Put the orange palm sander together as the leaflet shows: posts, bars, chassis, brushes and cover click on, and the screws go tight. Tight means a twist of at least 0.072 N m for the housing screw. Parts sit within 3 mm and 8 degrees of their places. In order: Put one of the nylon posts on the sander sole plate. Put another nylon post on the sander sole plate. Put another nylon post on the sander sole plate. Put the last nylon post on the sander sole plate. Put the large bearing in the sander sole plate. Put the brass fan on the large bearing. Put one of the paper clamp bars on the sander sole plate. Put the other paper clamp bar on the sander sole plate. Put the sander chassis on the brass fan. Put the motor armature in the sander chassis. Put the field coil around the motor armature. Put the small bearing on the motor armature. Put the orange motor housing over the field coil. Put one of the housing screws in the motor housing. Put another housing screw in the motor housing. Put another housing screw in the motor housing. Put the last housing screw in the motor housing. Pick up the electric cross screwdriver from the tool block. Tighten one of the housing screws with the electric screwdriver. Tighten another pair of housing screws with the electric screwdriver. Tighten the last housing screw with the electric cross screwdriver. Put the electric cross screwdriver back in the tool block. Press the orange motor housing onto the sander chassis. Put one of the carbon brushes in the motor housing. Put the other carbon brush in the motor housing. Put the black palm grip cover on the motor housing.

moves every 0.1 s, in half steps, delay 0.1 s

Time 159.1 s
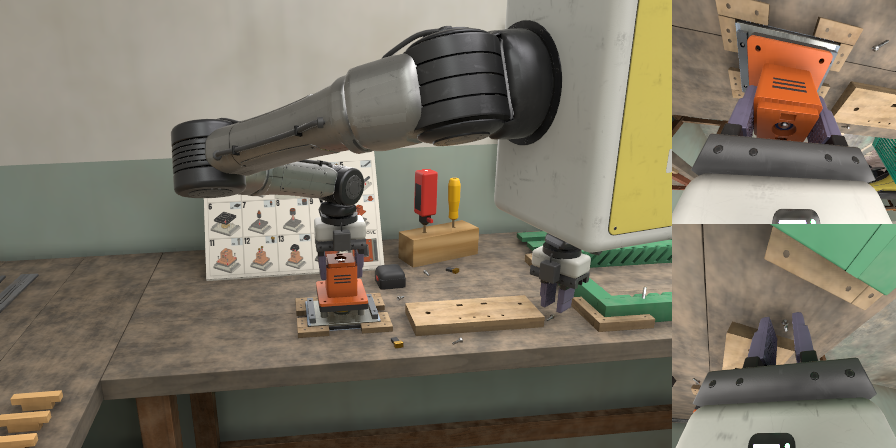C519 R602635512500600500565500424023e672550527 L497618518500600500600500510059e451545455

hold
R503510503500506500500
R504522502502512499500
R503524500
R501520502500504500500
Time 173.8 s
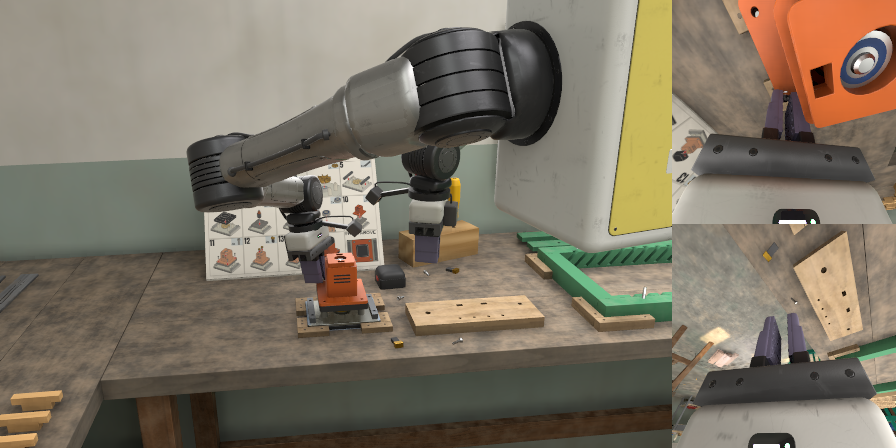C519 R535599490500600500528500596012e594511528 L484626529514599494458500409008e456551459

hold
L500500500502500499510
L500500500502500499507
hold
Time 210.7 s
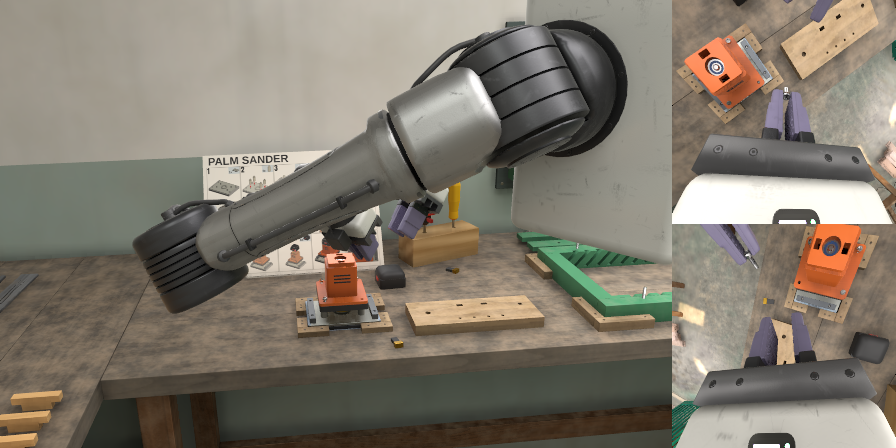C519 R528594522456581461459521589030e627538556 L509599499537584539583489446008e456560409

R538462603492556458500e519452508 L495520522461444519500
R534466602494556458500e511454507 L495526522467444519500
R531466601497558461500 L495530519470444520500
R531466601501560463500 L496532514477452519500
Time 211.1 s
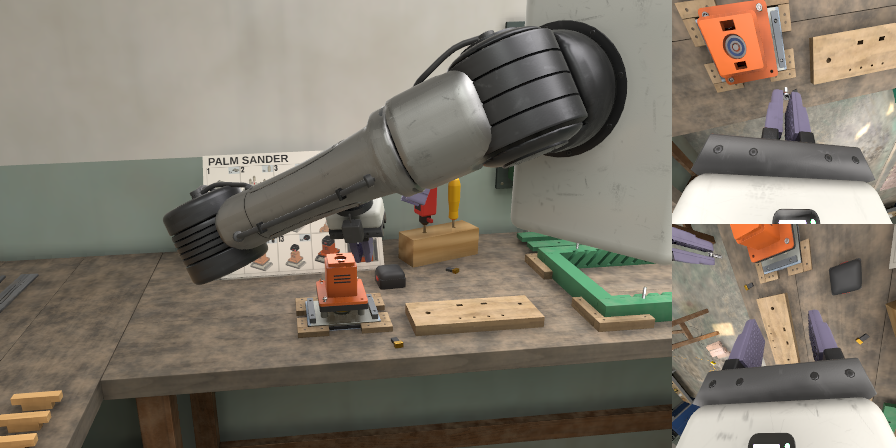C519 R535586544469591472508532595056e630528558 L508604504511596524599491488008e462560423

R532468603502562465500 L496538508484466515500
R530470604505562468500 L497552503494482508500
R529472605506562469500e484468503 L499564498
R529476608510564471500e477466503 L500560497
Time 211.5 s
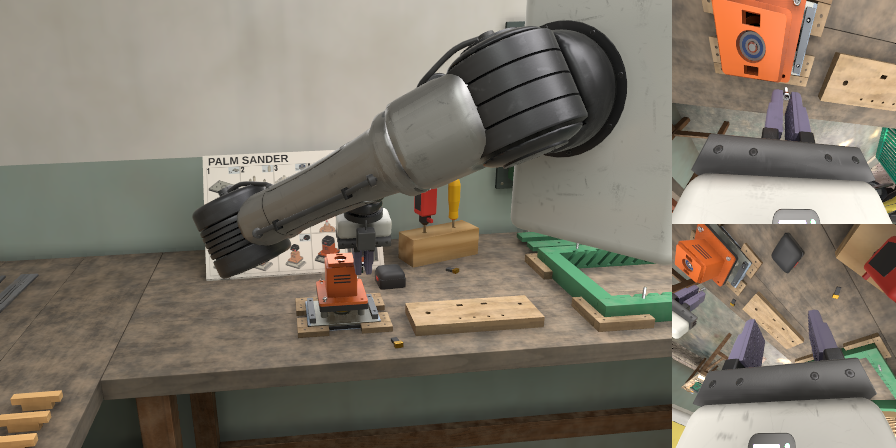C519 R542579567483597485556522580056e629522558 L507614505498599516600500510008e467564427

R530480610513562474500 L500546500500500500500
R526498595512556480500 L500526500
R518514570510544484500
R507532538507526489500
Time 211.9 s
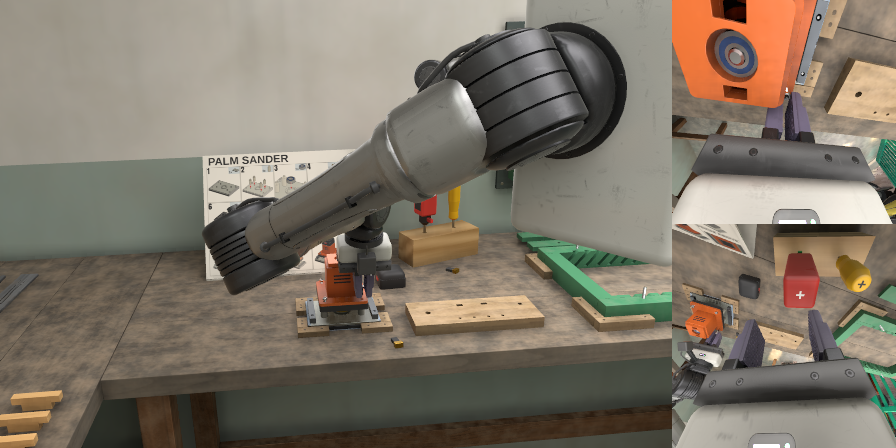C519 R548576589497600497588504548056e623519559 L507622505498599516600500510008e468567427

R503538513505512496500
R500526500
hold
hold
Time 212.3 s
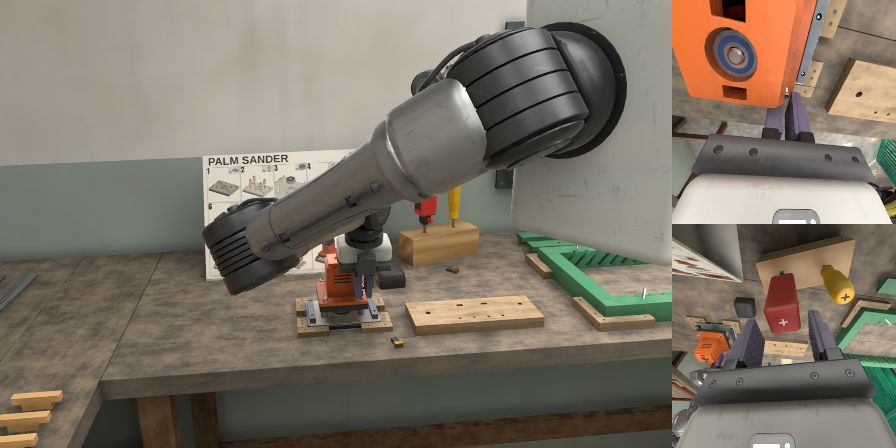C519 R549582592500600500592500540056e622521558 L507622505498599516600500510008e468567427

hold
R500502500 L502502499
L500504497
L500506497
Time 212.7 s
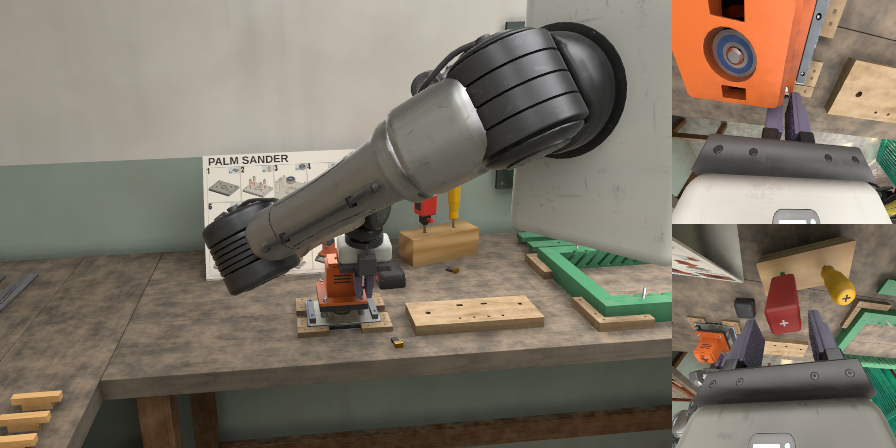C519 R549582592500600500591500540056e622521558 L507622505498599516600500510008e468568427

L499506498
L500508500
L500510500
hold
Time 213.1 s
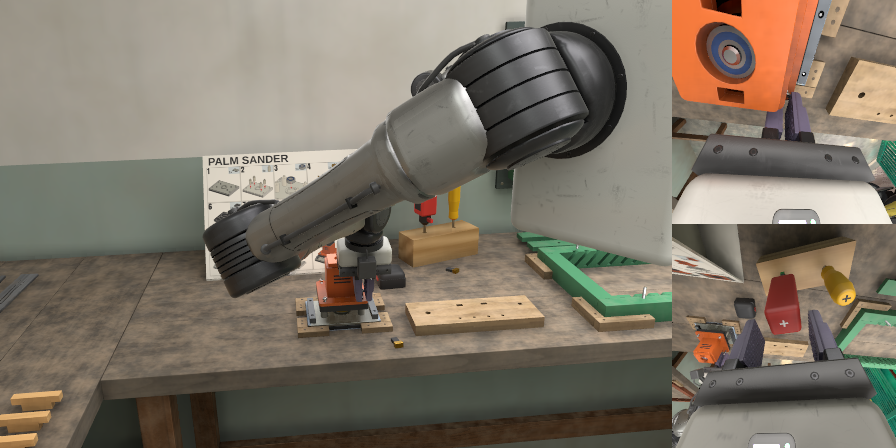C519 R549582592500600500591501540056e622521558 L507624505498599516600500510008e469568426

L500502500
hold
hold
L500508500
L500514500
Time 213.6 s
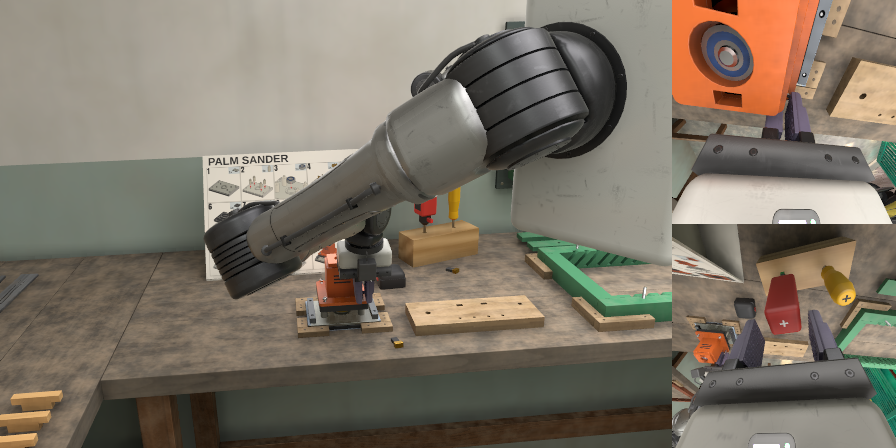C519 R549582592500600500591501540056e622521558 L507625505498599516600500510008e469569426

L500510500
hold
hold
hold
R500518500502500499500
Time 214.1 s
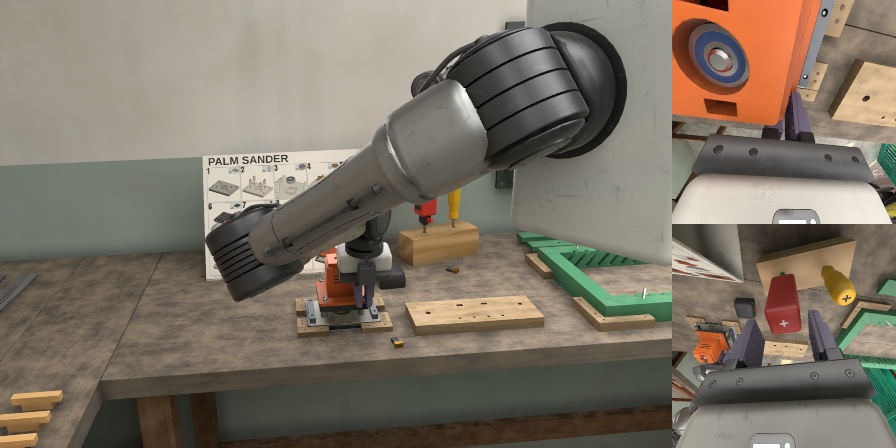C519 R549582592500600500591501540056e622521558 L507626505498599516600500510008e469569426

R498540501504498499500
R498556501
R500558503501500502500e489522499
R501552502
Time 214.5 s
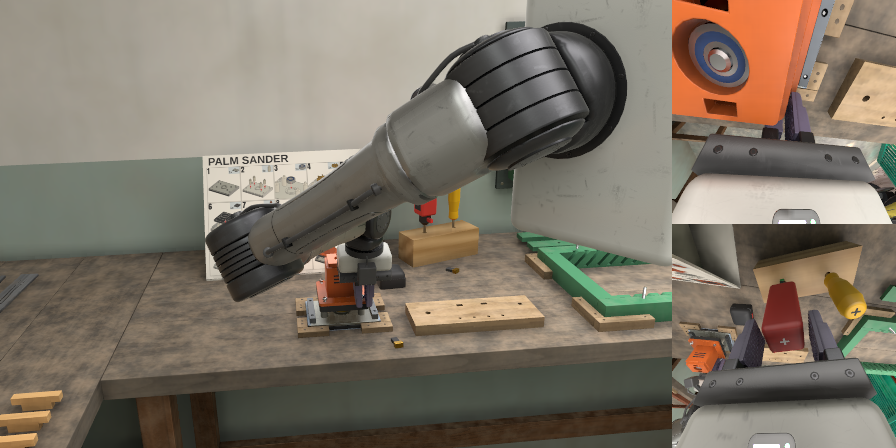C519 R549593592500600502591500541056e620525558 L507626505498599516600500510008e470569426

R500540500
R500526500
R498510501500500500460 L498500501499500498510
R498502501500500500460 L498500501499500498507
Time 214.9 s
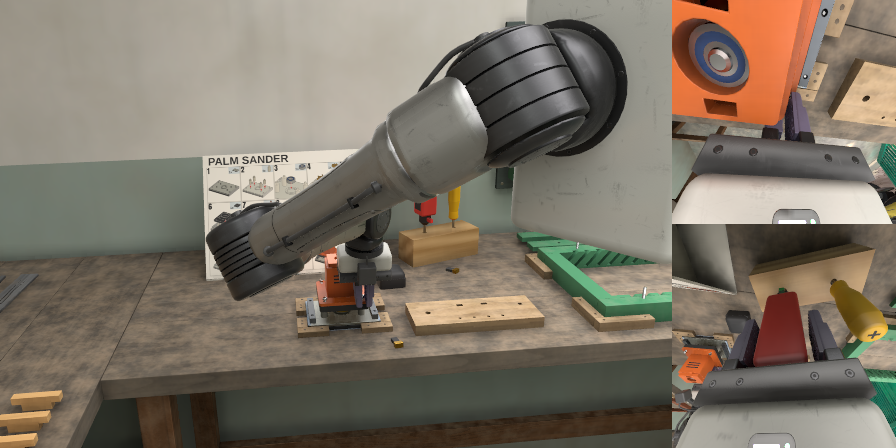C519 R549599592500600501591500541056e619528558 L507626505499599515600500510008e470569426

R500500500501500502460 L498500501500500500500
R500500500501500502460
R500498500500500500460
R498498501502500499490
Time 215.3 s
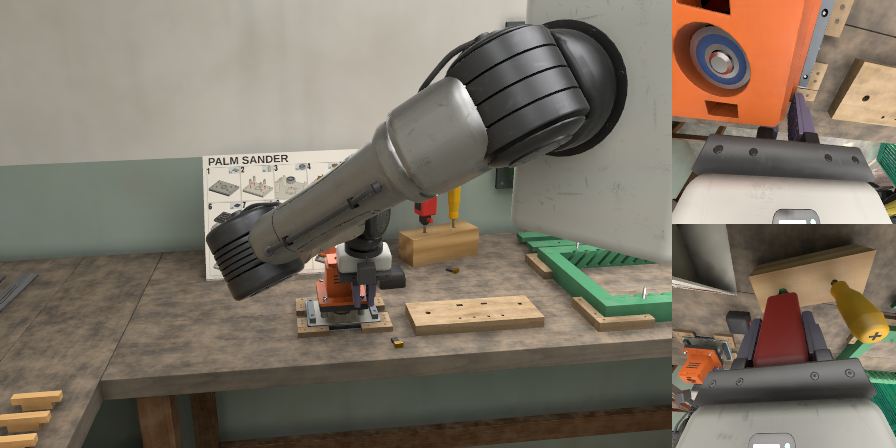C519 R549599592499600502591500541042e620528558 L507626505499599515600500510015e470569426

R500496500502500499490 L502496499
R500476500500500500490 L503478500
R501454502 L501458502
R500434503 L500440503
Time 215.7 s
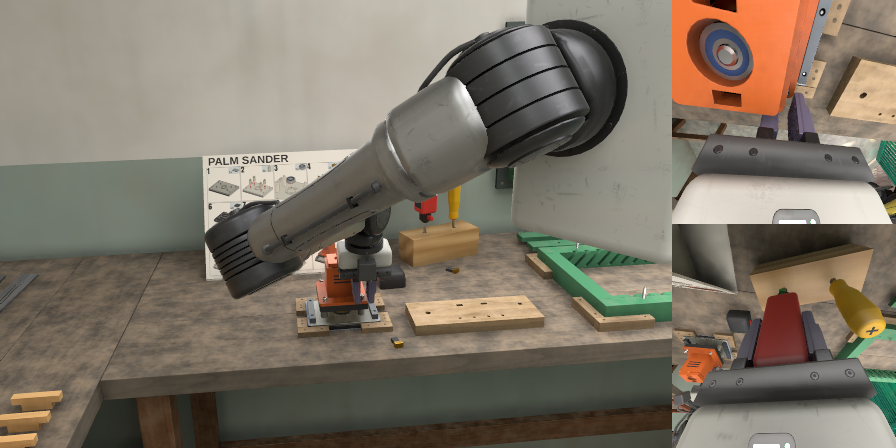C519 R549594592499600502591500541042e621526558 L507621505499599515600500510015e469567426

R498426501 L497434500e479468506
R497424500e505464503 L495438497
R494428492e504462502 L490448490497500500500
R474438465e494468502 L468470470494500499500
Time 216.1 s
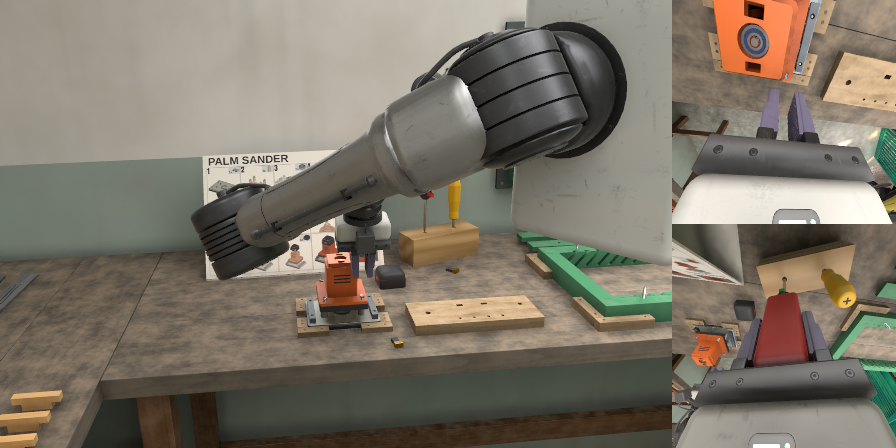C519 R548579591499600502591500541042e622519559 L506608504499599515600500510015e464561427

R454450437e477476500 L444496447492500499500
R437468412497500500500e466486499 L424516425486500499500
R431476402e452486498 L416522419486500499500
R428486399e445490496 L417526423486500499500
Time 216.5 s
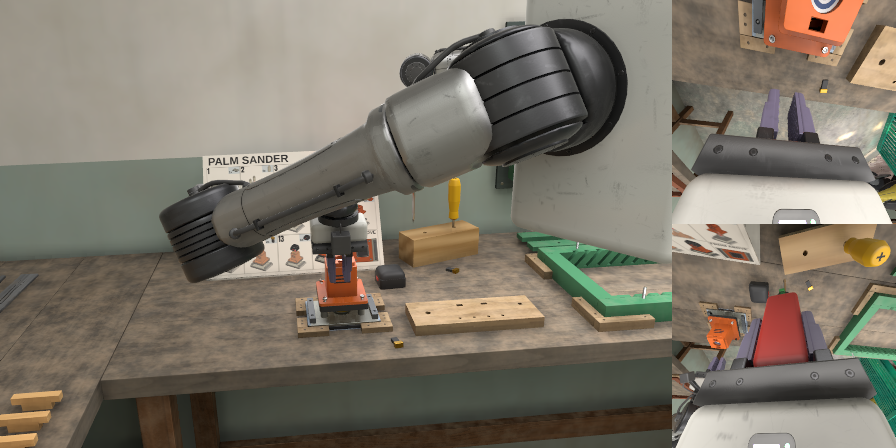C519 R536571574499600501591500541042e616515558 L491610489500600507600500510015e457558413

R428492399e435494493 L424526428489500499500
R426496400e433498490 L443518446493500501500
R426502400497500500500e426498485 L463512463496500501500
R428510399 L482504484497500500500
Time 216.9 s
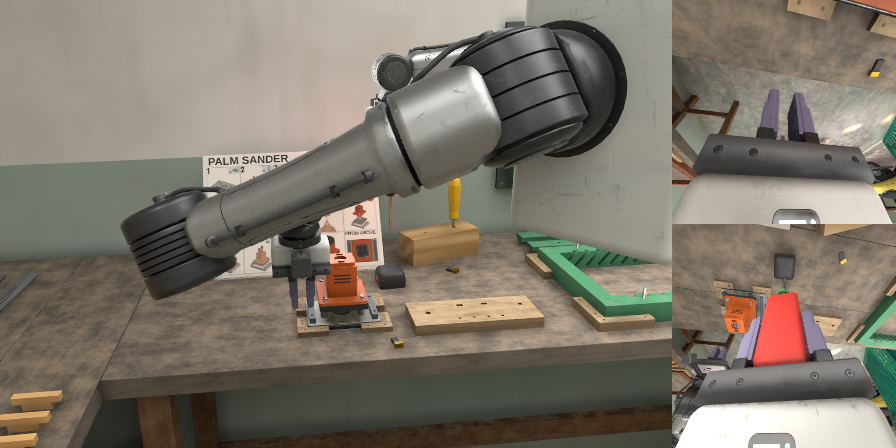C519 R520571552500600501591500541042e601514556 L479614477500600500600500510015e452557400

R429514400
R434526409 L498498501
R444538422
R467540452
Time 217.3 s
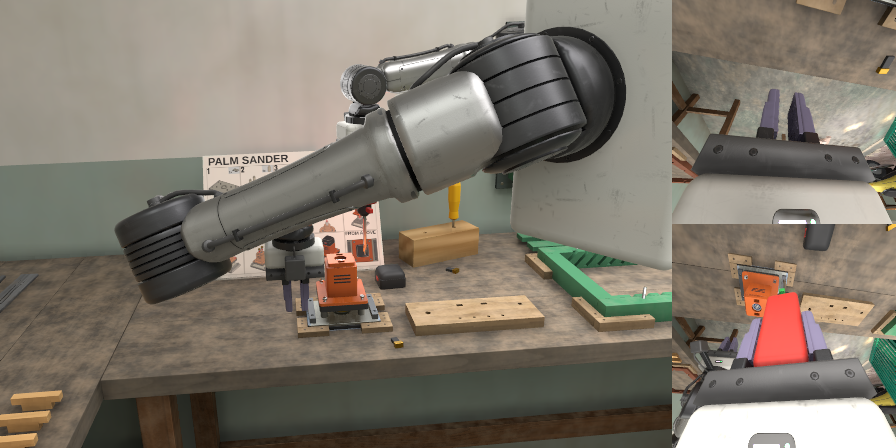C519 R506577532500600500591500541042e585518551 L478614476500600500600500510015e452557400

R488532482
R499520498e492506496
R498510501
hold
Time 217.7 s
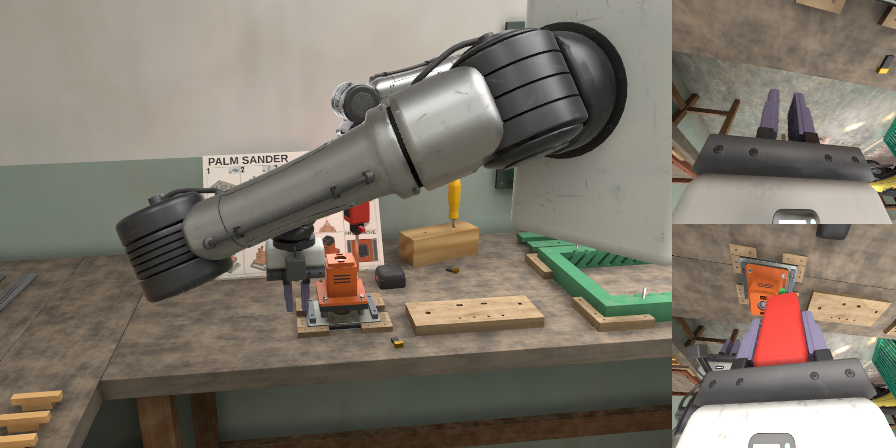C519 R505582530500600500591500541042e582520549 L478614477500600500600500510015e452555400

hold
hold
R500496500
hold
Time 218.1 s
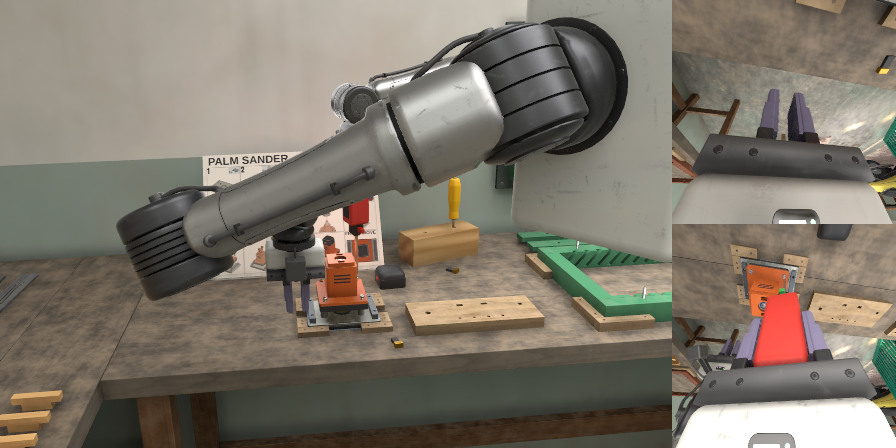C519 R505582530500600500591500541042e582521549 L478614477500600500600500510015e452556400

hold
R500502500
R498506501
R498508501
R500506500
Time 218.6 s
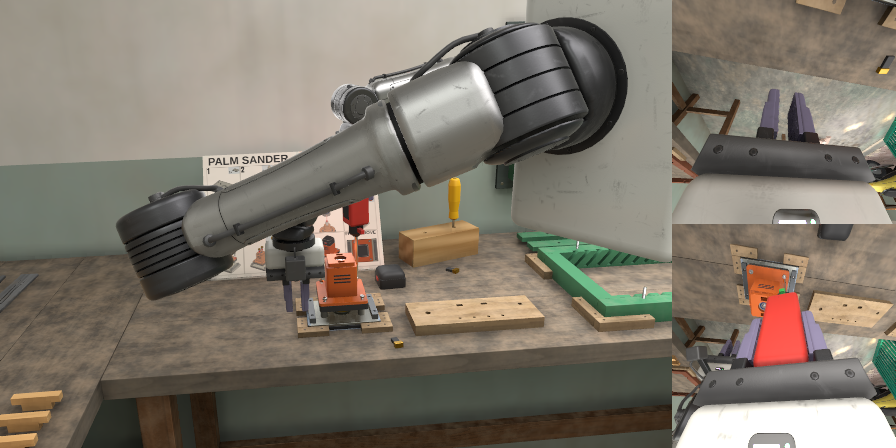C519 R504583530500600500591500541042e582521549 L478614476500600500600500510015e452556400

R500506500
R500506500
R500508500
hold
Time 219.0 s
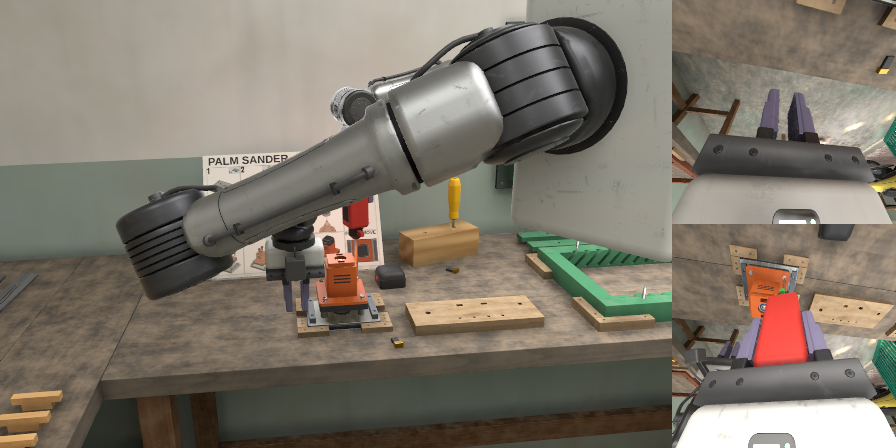C519 R504584530500600500591500541042e582522549 L478614477500600500600500510015e452556400

hold
R504510499
R504510499500500497500
R505512496
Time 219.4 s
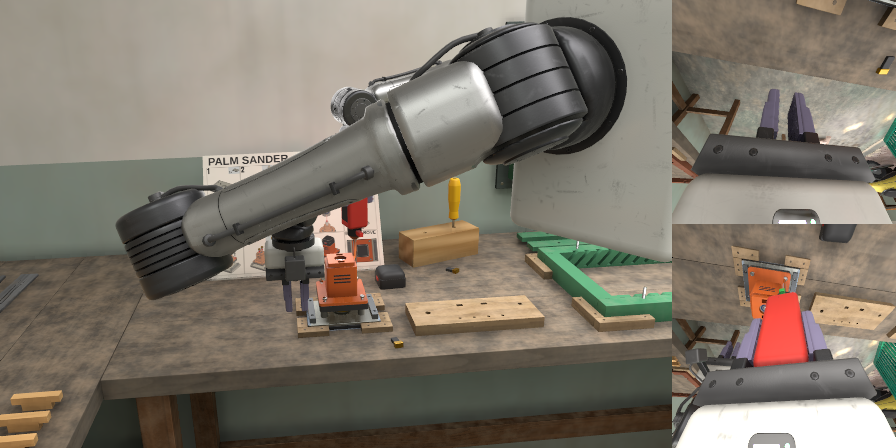C519 R504584530499600501591500541042e582522549 L478614477500600500600500510015e452556400

hold
hold
R502514499
R503514500
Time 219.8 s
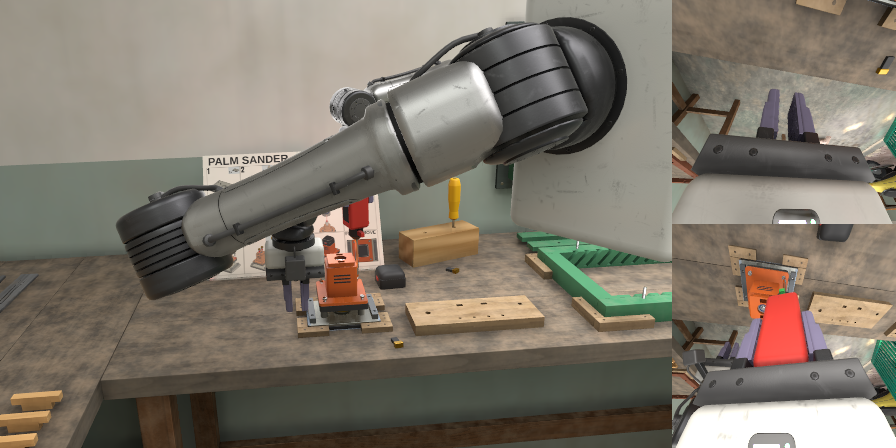C519 R504584529500600501591500541042e582522549 L478614477500600500600500510015e452556400

hold
hold
R503516495
hold
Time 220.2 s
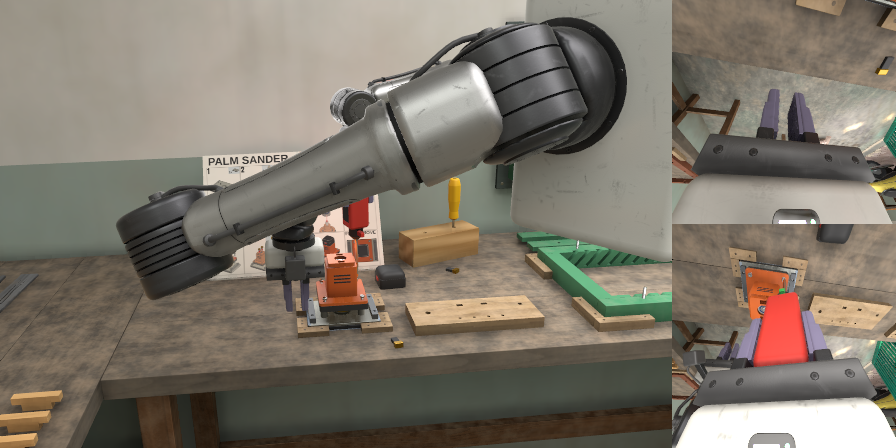C519 R504584530501600501591499541042e582522549 L478614477500600500600500510015e452556400

R504516499
hold
hold
R503514495
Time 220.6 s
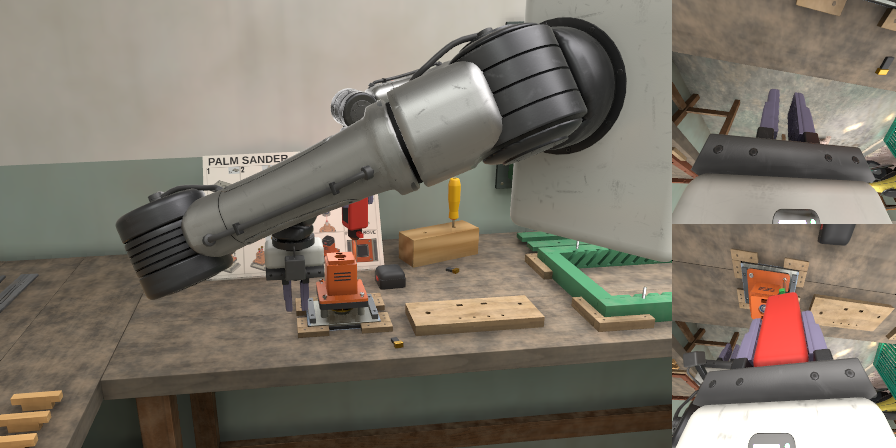C519 R505585530500600503591499541042e582522549 L478614477500600500600500510015e452556400

hold
R503514497
hold
hold
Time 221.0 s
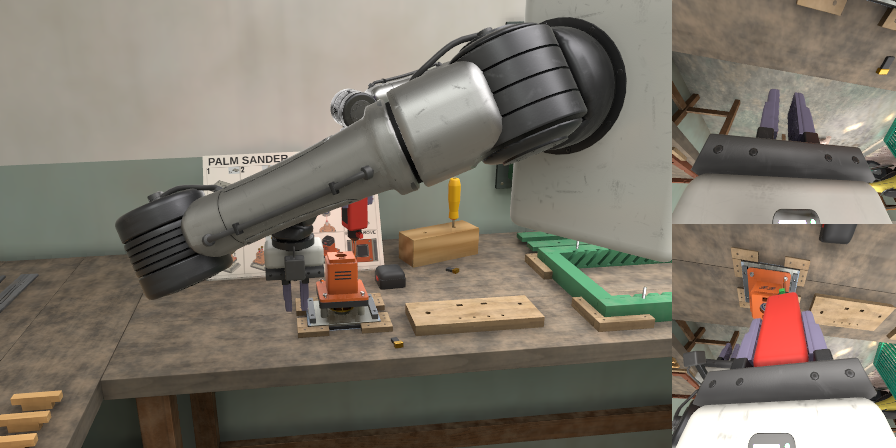C519 R504585530499600502591500541042e582522549 L478614477500600500600500510015e452556400

hold
R503514495
R503514497
hold
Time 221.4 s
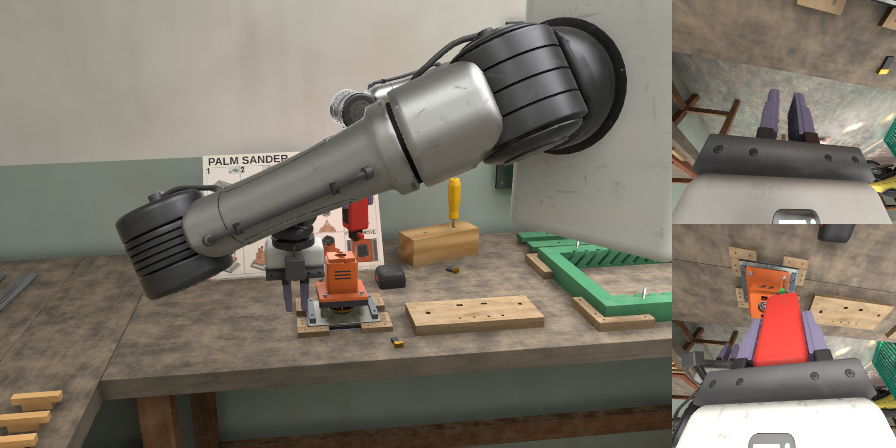C519 R504585530499600502591500541042e582522549 L478614477500600500600500510015e452556400

hold
R505514493
R502514493
hold
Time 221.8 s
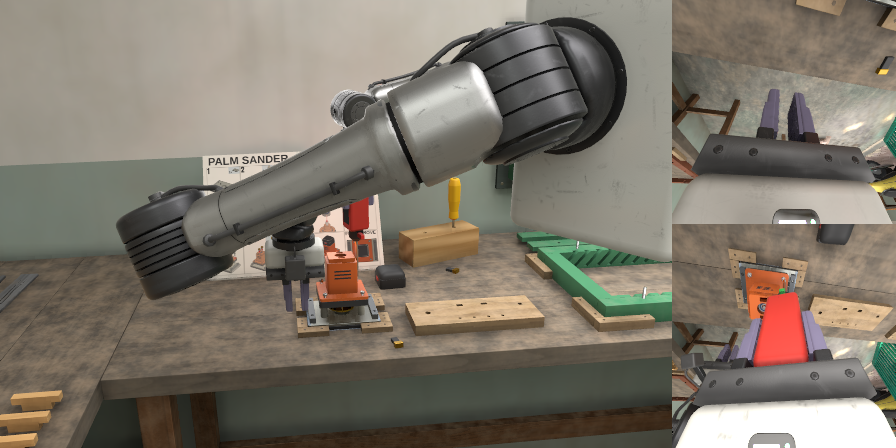C519 R504585530500600501591499541042e582523549 L478614477500600500600500510015e452556400

hold
R503516497
hold
hold
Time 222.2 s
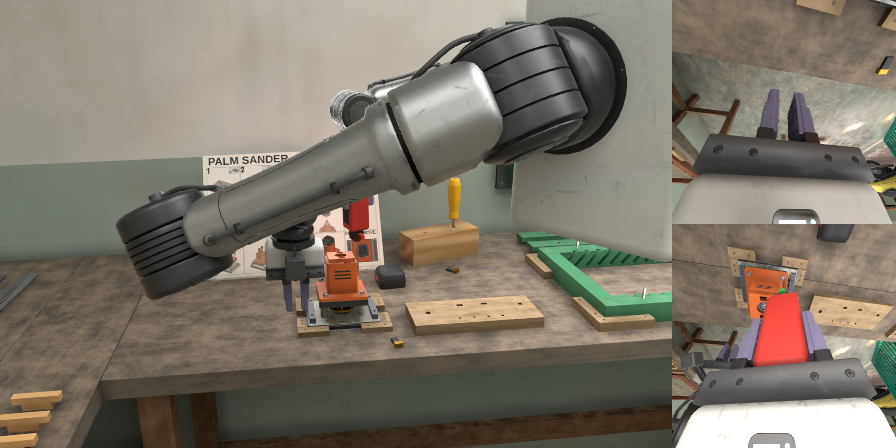C519 R504586530501600502591499541042e582523549 L478614477500600500600500510015e452556400

hold
hold
R503512497
hold
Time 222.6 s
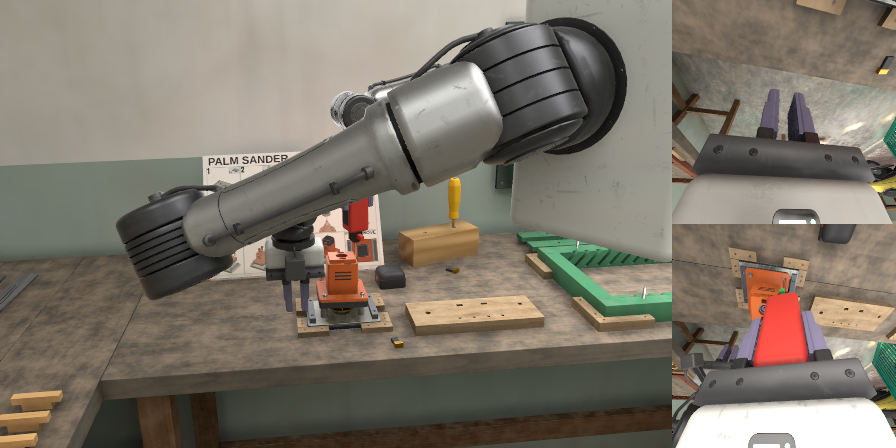C519 R504586530500600502591499541042e582523549 L478614477500600500600500510015e452556400

hold
hold
hold
R505514496
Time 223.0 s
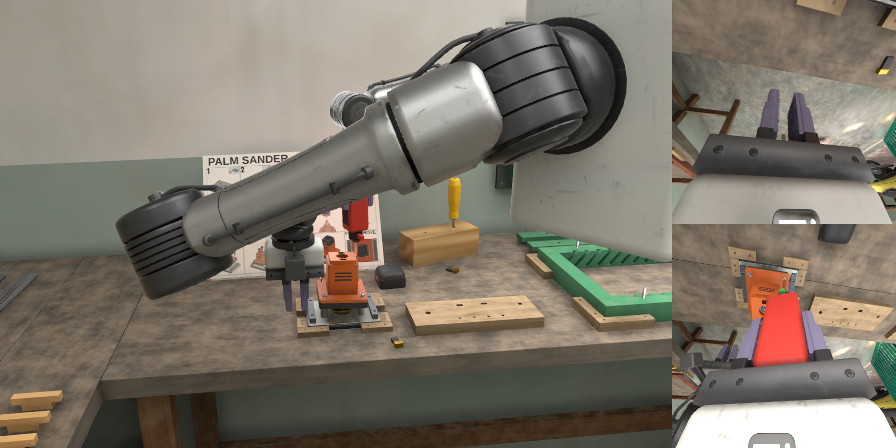C519 R504586530500600501591499542042e582523549 L478614477500600500600500510015e452556400

hold
hold
R503516497500506500500
hold
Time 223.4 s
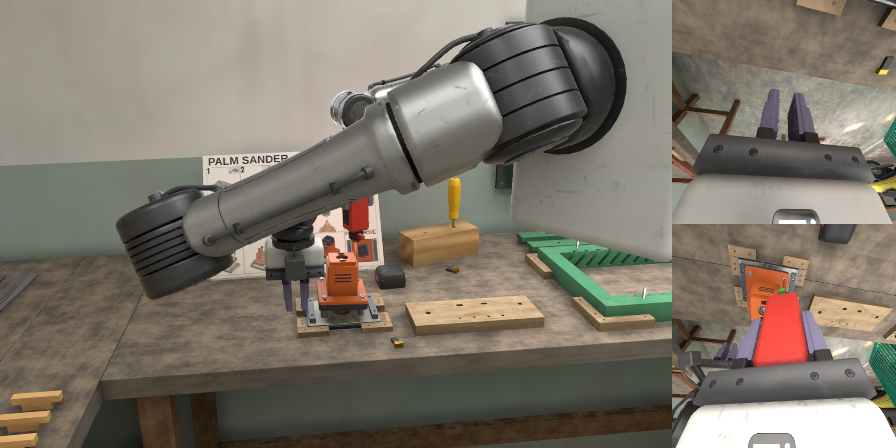C519 R504586530500600501590499543042e582523549 L478614477500600500600500510015e452556400

hold
hold
R502506496501504502500
R500498497
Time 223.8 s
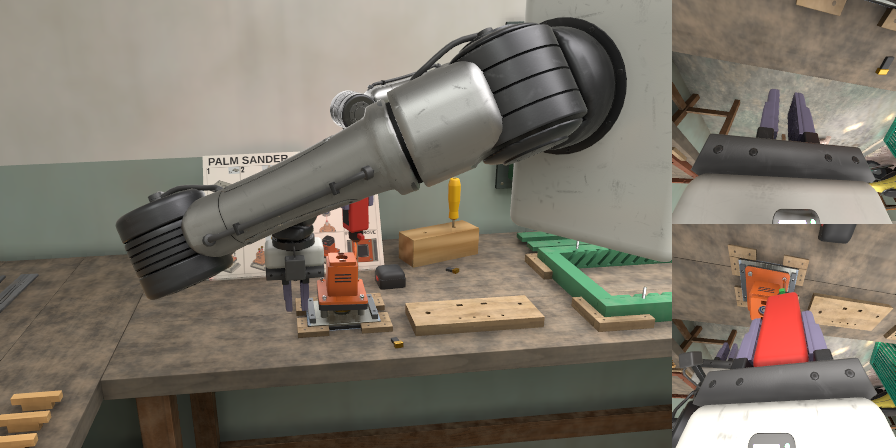C519 R504586530500600501591499542042e582523549 L478614477500600500600500510015e452556400

R499496498501500502500
R499496498501494502500
R497496500501488502500
R498496501500484500500
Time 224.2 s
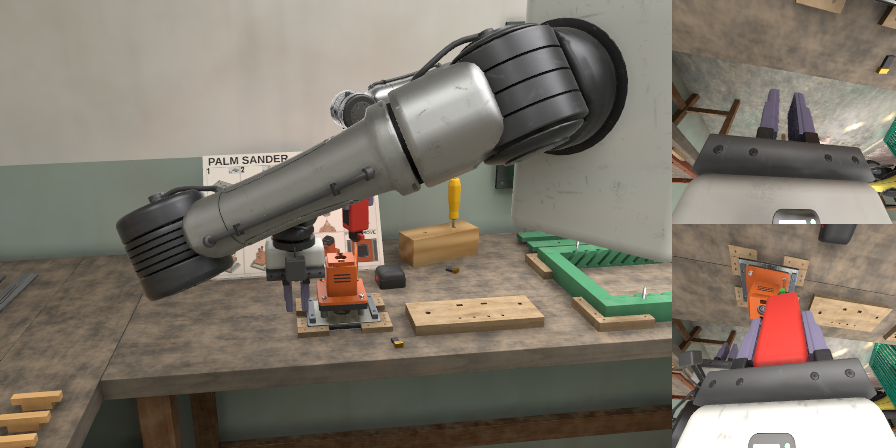C519 R504585529500600502589499546042e582523549 L478614476500600500600500510015e452556400

R498492501
R500488500
R497484500
R493482501
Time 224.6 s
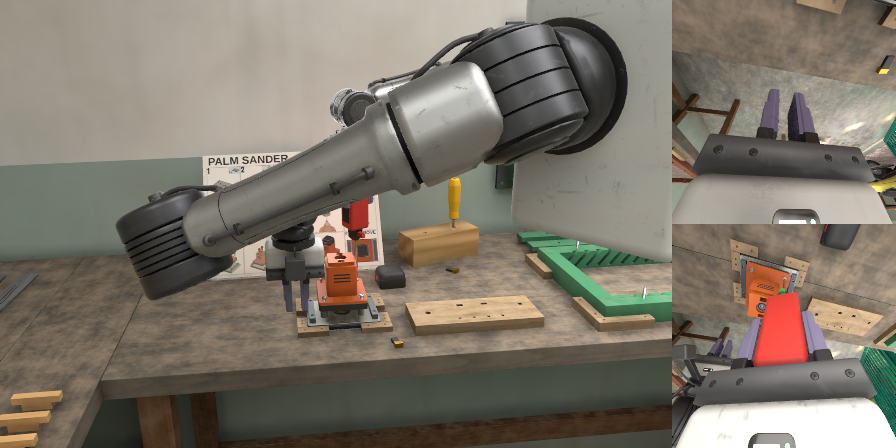C519 R504584529500600502587499550042e582522549 L478614476500600500600500510015e452556400

R476484499500504500500
R459488497500506500500e465492482
R444494494500510500500e453496474
R439498495501510502500e446504469
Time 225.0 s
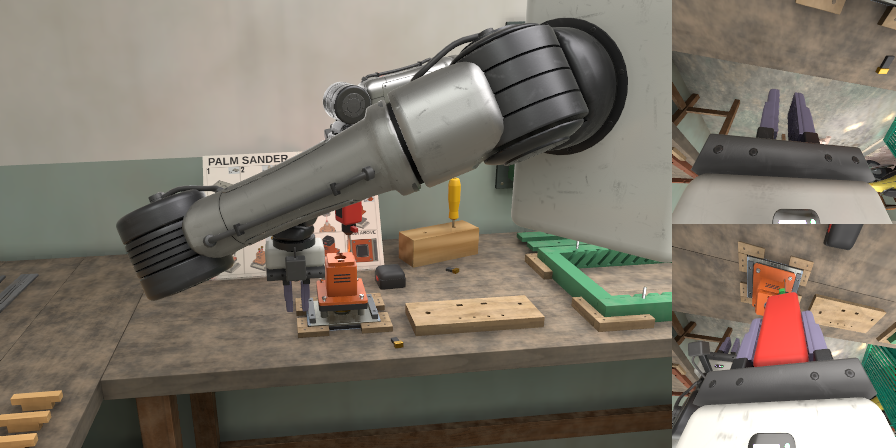C519 R496581528500600502589499546042e575521545 L478614476500600500600500510015e452556400

R447502494501510502500e452504469
R458504496500508500500
R475508497500504500500
R489508499
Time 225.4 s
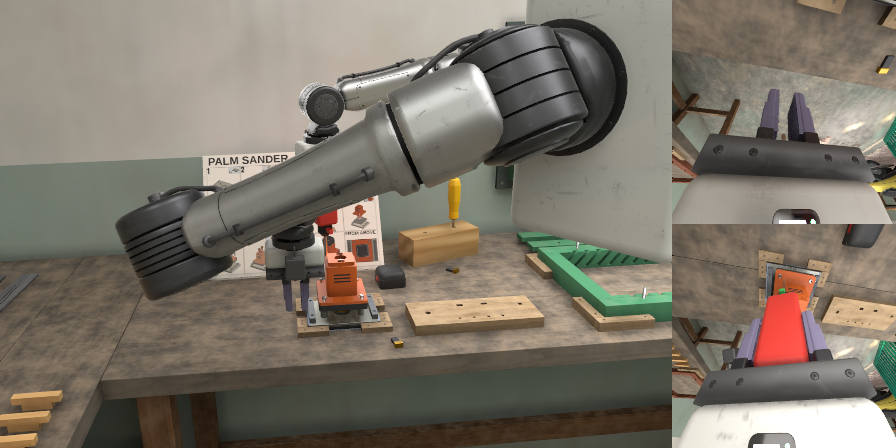C519 R487582528500600502591499541042e567522539 L478614477500600500600500510015e452556400

R496506501
R498506501
R500508500
R503508500
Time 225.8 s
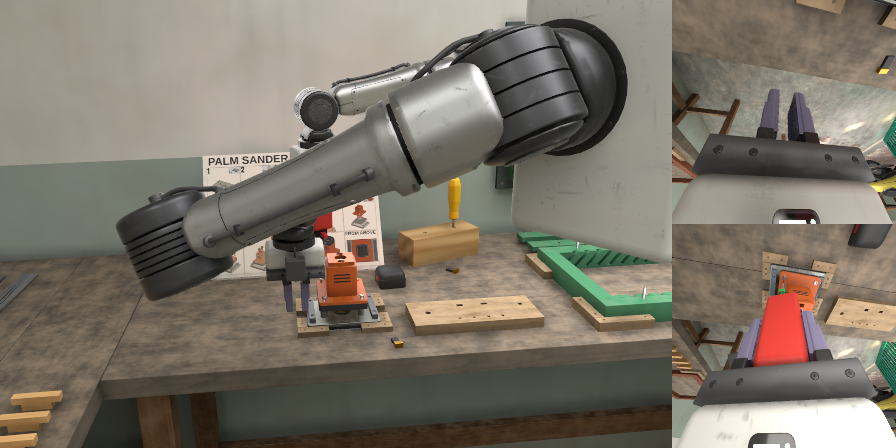C519 R487584527500600502591499541042e566523539 L478614477500600500600500510015e452556400

R502506499
R502506499
R502506499
R503506497
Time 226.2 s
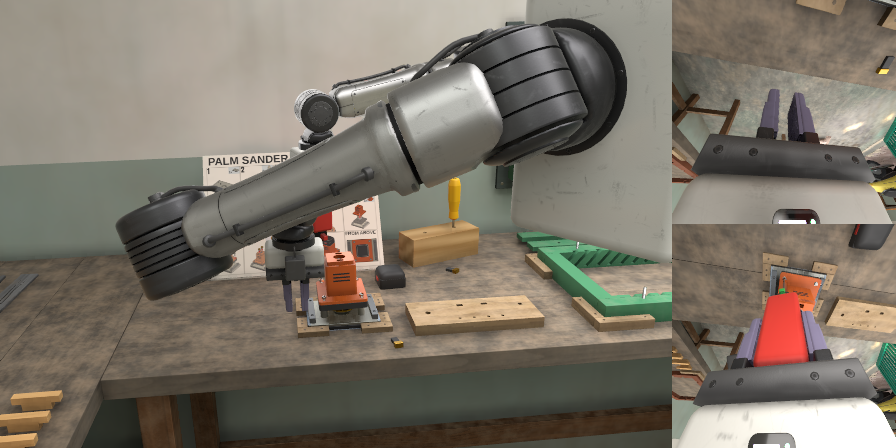C519 R487585528499600503591500541042e566523539 L478614477500600500600500510015e452556400

R503508497
hold
hold
R503510497
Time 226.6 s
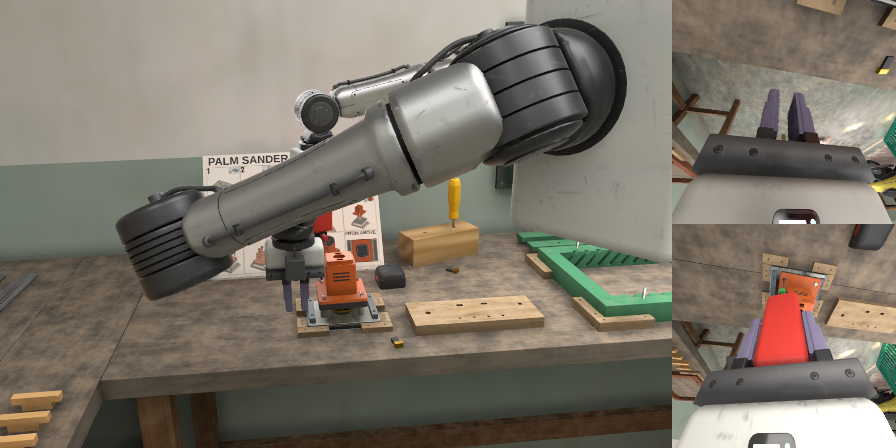C519 R487585528499600503591500541042e566523539 L478614477500600500600500510015e452556400

hold
R503510497
hold
R503512497
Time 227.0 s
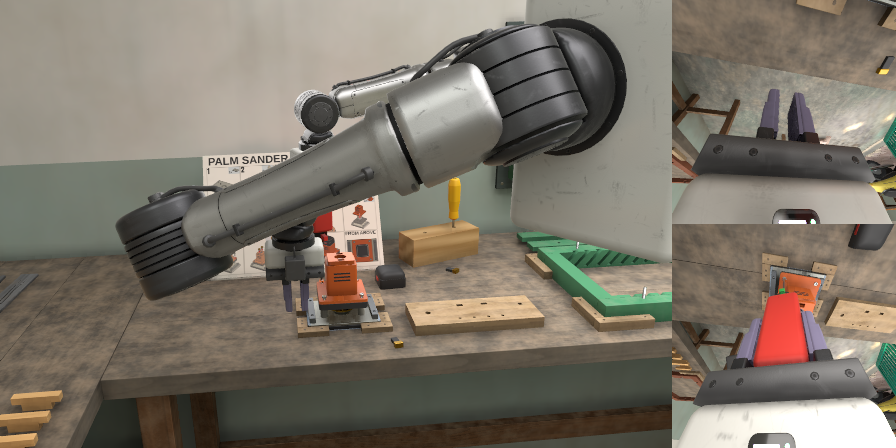C519 R487585528499600503591499541042e566524539 L478614477500600500600500510015e452556400

hold
R503514497497502497500
hold
hold
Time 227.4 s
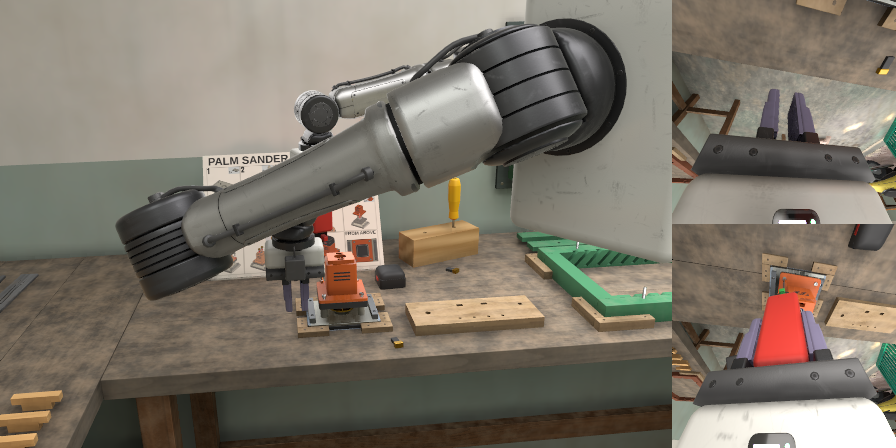C519 R486585528500600503591499540042e566524539 L478614477500600500600500510015e452556400

hold
hold
hold
R505514496
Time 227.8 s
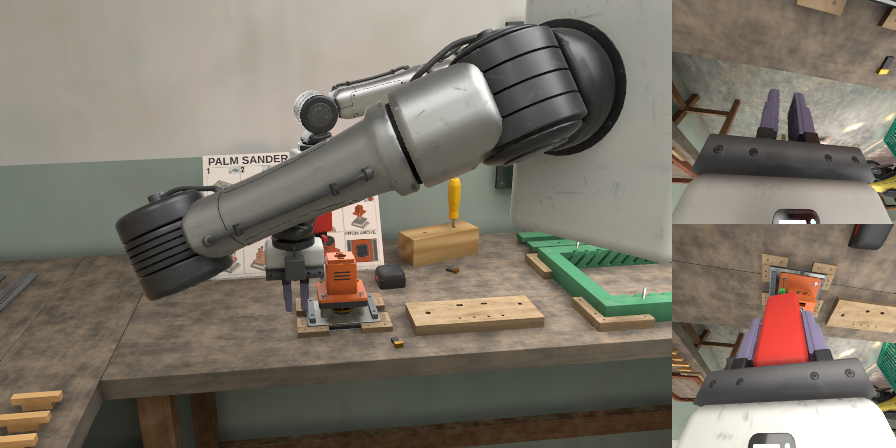C519 R486585528500600503591499540042e566524539 L478614477500600500600500510015e452556400

hold
hold
hold
R505512496
